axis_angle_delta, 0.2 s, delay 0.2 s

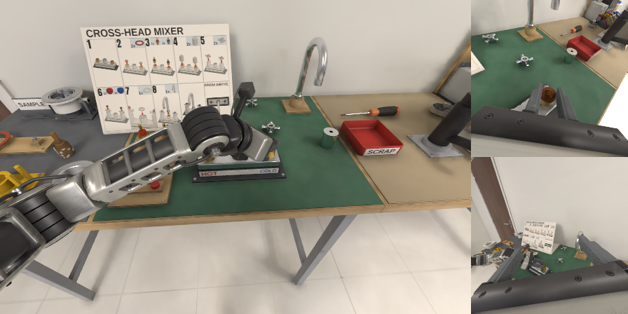R 335 -317 389, 79 62 -7, 62 -78 11, 110. L 495 -87 91, 56 -61 -56, -73 -68 0, 27. Base. Head -1 44. Camera 122 -2 399, 72 -1 -69, -2 -100 0

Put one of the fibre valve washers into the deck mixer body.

right position: 0.0 0.0 0.0
left position: 0.1 -0.1 -0.4; gripper: 3.8
base: 0.0 0.0 0.0
